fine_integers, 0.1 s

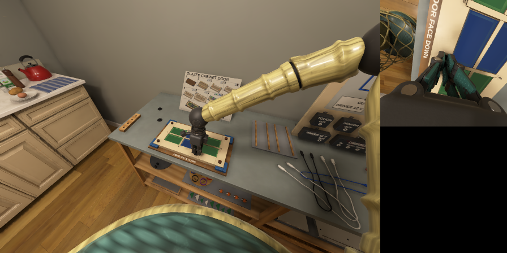R 534 124 53, 0 0 -100, 100 -6 0, 7. Base. Camera 129 26 618, 69 23 -68, 32 -95 0
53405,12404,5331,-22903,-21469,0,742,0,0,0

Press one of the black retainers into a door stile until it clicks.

53419,12399,5213,-22905,-21468,0,2759,-6,2,1
